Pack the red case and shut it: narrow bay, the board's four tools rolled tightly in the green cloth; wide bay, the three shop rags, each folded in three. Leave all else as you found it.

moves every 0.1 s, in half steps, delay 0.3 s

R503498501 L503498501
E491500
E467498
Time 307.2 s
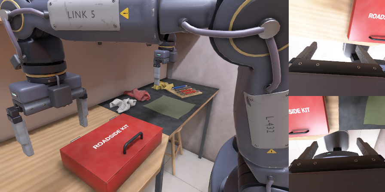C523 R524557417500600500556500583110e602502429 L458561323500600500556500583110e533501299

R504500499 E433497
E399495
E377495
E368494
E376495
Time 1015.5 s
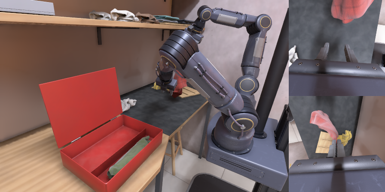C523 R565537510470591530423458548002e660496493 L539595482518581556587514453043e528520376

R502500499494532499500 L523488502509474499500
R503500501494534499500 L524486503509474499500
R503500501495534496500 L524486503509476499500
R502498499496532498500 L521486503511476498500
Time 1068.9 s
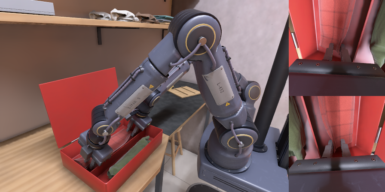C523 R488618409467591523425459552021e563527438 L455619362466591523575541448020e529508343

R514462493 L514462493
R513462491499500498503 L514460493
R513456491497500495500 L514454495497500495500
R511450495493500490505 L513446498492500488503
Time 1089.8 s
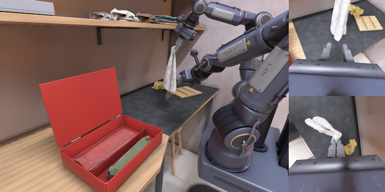C523 R548532489465590524447460575002e644496470 L551567447473557578594501533031e589496337

R501498497475568517500 L511494517503496501500
R501498497475568517500 L510494515503496501500
R500500500473568518500 L511494517503496501500
R500498500475562517500 L512494514504496499500
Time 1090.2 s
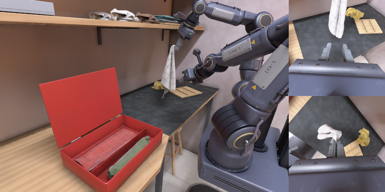C523 R548532489465591523493473596002e644496470 L553566451469555578593501537031e596496341

R502498499483540511500 L508496509503496501500
R501498497
hold
R499500498500502500500
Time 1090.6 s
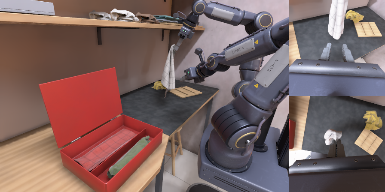C523 R548532489465591524540491591002e644496470 L556565454466553578592500540031e601497345

hold
hold
hold
hold
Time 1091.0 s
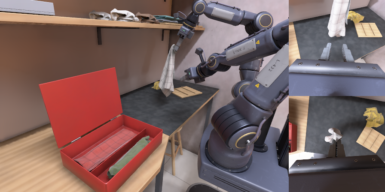C523 R548532489465591523543493590002e644496470 L556565455466553578591500540031e603497346

R501498497
hold
hold
R501498497
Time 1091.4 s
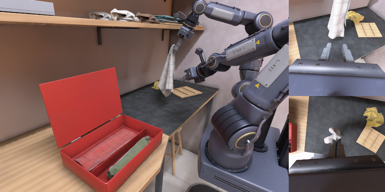C523 R548532489465591524543493590002e644496470 L556565455466553578592500540031e603497346

hold
hold
hold
hold
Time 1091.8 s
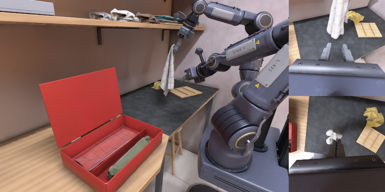C523 R548532489465591524543493590002e644496470 L556565455466553578592500540031e603497346

hold
hold
hold
hold
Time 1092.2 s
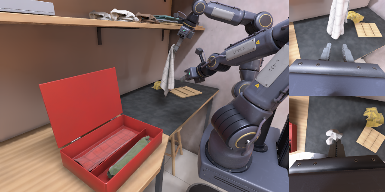C523 R548532489465591524543493590002e644496470 L556565455466553578592500540031e603497346

hold
hold
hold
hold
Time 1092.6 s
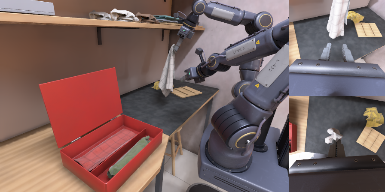C523 R548532489465591524543493590002e644496470 L556565455466553578592500540031e603497346

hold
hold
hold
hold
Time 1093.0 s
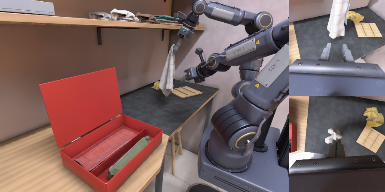C523 R548532489465591524543493590002e644496470 L556565455466553578592500540031e603497346

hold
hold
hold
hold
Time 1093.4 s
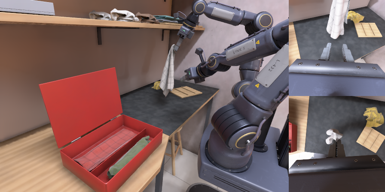C523 R548532489465591524543493590002e644496470 L556565455466553578592500540031e603497346

L501496523503496501500
L502494547503494501500
L504496560504492502500
L505496557504492502500
L505496554504492502500
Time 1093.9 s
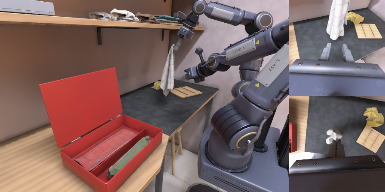C523 R547531489465591524543493590002e644496470 L556565458464552578591500542031e604497347

L506494552503492501500
L505496533
L502498511e501502512
Le492496498
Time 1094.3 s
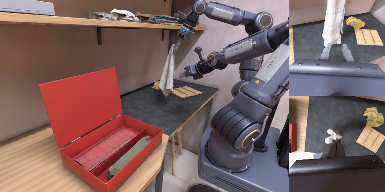C523 R548532489465591524543493590002e644496470 L557564470459550576588500547031e612499361

Le491496497
Le491496497
Le492494498
Le490494499
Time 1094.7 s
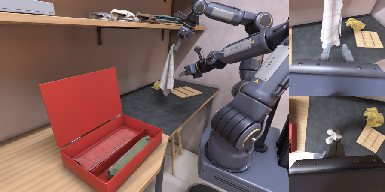C523 R548532489465591524543493590002e644496470 L557564473458550576587500548031e614501366

Le489494498
Le489496498
Le489496498
Le486494497
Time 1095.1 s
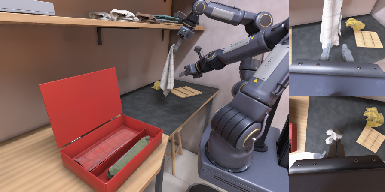C523 R548532489465591524543493590002e644496470 L557564473458550576588500548031e612499365

Le483492497
Le482492498
L501498509501498502497e488496508
L502496532503494501500e500502532
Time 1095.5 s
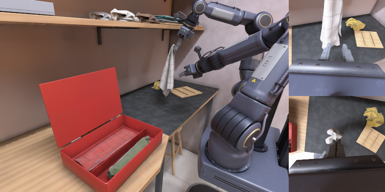C523 R548532489465591524543493590002e644496470 L557564473458550576588500548031e610498365

L504496538503492501500e501504538
L503498522e490498521
Le479492505
Le469488497
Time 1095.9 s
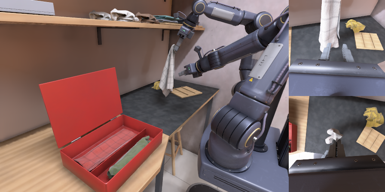C523 R548532489465591524543493590002e644496470 L557563477456549575586500551031e607498367

L499500503e471490503
L500500522501498502500e486500522
L497502538502494503500e497506543
L492508542501492502500e497508550
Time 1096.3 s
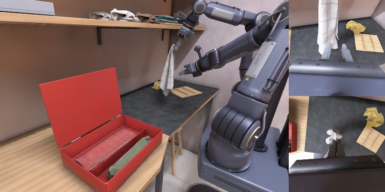C523 R548532489465591524543493590002e644496470 L558563479455548575586500552028e604496370

L486512536502492499500e492508549
L482516531502494499500e490508546
L481514525501494502500e488506539
L487508513
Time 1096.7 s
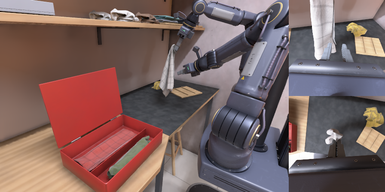C523 R548532489465591524543493590002e644496470 L556565487451547573583500556028e602497377

L497502502
hold
hold
hold
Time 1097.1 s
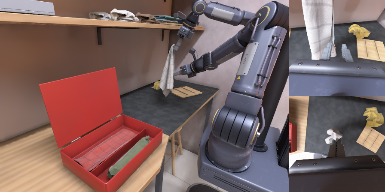C523 R547532489465591523543493590002e644496470 L553567492448547572581500558028e600498385

hold
hold
L499498496
hold
hold
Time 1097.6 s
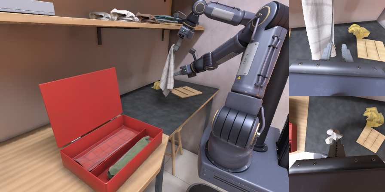C523 R548532489465591523543493590002e644496470 L553567491448547572581500558028e600498385

hold
L493504504500498500500
L483512511500498500497
L480516516500498500500e497510528
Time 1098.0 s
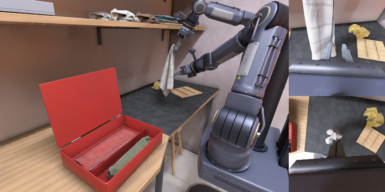C523 R548532489465591523543493590002e644496470 L553567491448547572581500558028e600498385

L478516515502496499496e493510529
L478514515
L482514512500498500500e496508527
L488508508500498500500e492504517
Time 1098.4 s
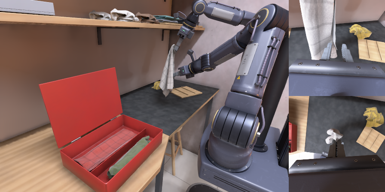C523 R548532489465591524543493590002e644496470 L550570493447547571581501559025e600500389

hold
hold
L502498496500500500492
hold
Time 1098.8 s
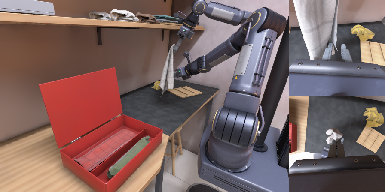C523 R547532489465591523543493590002e644496470 L546573497446547570579500561024e599501394

hold
hold
hold
hold
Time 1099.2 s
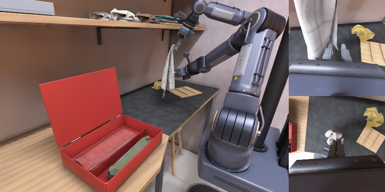C523 R548532489465591523543493590002e644496470 L547573497446547570579500561024e599501394

L501498497500500500492
hold
L501498497500500500504
hold
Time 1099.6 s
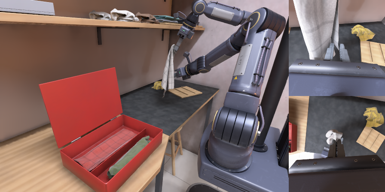C523 R548532489465591523543493590002e644496470 L547573497446547570579500561016e599501394

hold
L501498497500500500495
hold
hold
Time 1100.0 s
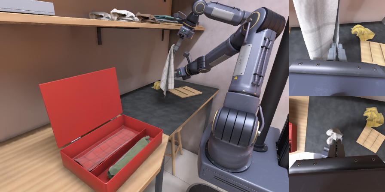C523 R548532489465591523543493590002e644496470 L547573497446547570579500561005e598501394

hold
hold
hold
hold
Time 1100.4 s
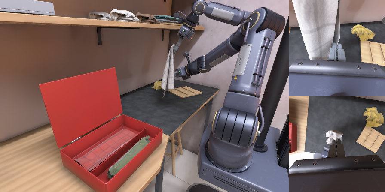C523 R547532489465591523543493590002e644496470 L547573497446547570579500561002e598501394

hold
hold
hold
hold
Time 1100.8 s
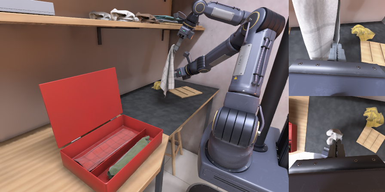C523 R548532489465591523543493590002e644496470 L547573497446547570579500561002e598501394

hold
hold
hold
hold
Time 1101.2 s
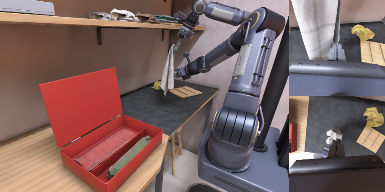C523 R548532489465591523543493590002e644496470 L547573497446547570579500561002e598501394

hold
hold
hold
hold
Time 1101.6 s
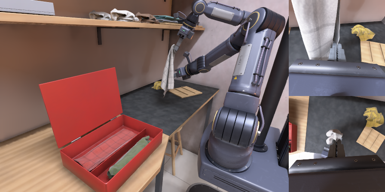C523 R548532489465591523543493590002e644496470 L547573497446547570579500561002e598501394

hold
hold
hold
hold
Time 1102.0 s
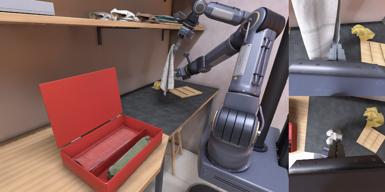C523 R548532489465591523543493590002e644496470 L547573497446547570579500561002e598501394

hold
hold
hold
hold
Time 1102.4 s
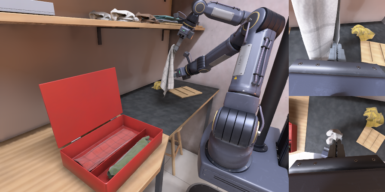C523 R548532489465591523543493590002e644496470 L547573497446547570579500561002e598501394

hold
R505502504 L501490480493508497500
R509506510 L503482464488514493500e446468452
R512506511 L501478456484518491500e427464438
R513508513 L504478456484518491500e417468438
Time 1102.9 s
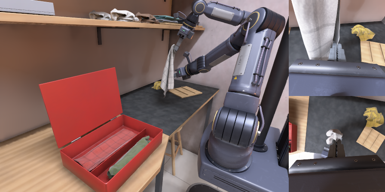C523 R548532489465591523543493590002e644496470 L547573496446548570580501561002e598501394

R513508515 L504476456484518491500e426476437
R513508515 L504476456484520491500e446484438
R513508513 L503476457483520492500e460490445
R514508510 L499474460481520496500e468492452
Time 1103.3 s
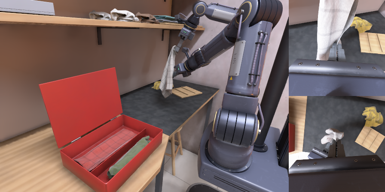C523 R550534493465591523543493590002e646496469 L547568488458558570586501550002e585494382

R512510507 L495474460478520500500e472494459
R511512505 L489476462478520503500e474498465
R511512502 L484474465477520506500e479500473
R512514499 L482472466476520507500e484500480
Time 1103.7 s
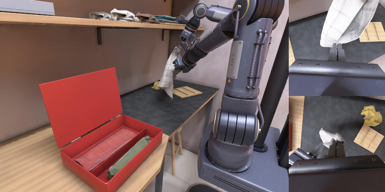C523 R552536496465591523543493590002e648496468 L547563479470568567593503538002e575492370

R512514497 L479470466476520507500e487498485
R511516495 L479472466477520508500e493500490
R512516492 L478472464475520510500e497500495
R510518491 L478472464474520508500
